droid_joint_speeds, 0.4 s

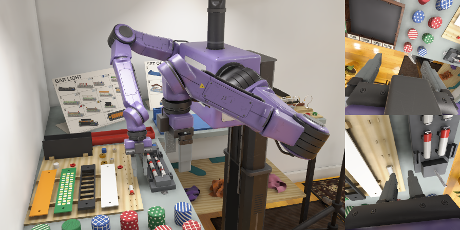R joints 113 2 47 110 -73 -37 24, 362 55 892, 3 23 -97, -99 11 0, 27. L joints 154 102 51 124 -17 -157 95, 350 422 1132, 0 0 -100, 0 -100 0, 94. Torso joints 817. Base. Camera 613 1154 1540, -30 -88 -36, -94 33 -1

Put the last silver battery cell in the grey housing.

[-0.13, 0.07, 0.02, -0.16, -0.01, 0.09, -0.19, 0.72, 0.00, 0.01, -0.01, 0.00, -0.01, 0.01, -0.01, 0.00, 0.003, 0.000, 0.000, 0.000]
